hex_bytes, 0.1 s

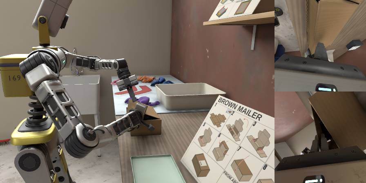R 29 373 1091, 26 16 95, -35 93 -6, 7. L -19 325 1164, 36 86 -37, 93 -34 13, 0. Base. Camera 484, 0 23 97, 100 0 0

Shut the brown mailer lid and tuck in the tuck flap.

8008077FD8088027EED568137D281B800800800FFB800800800
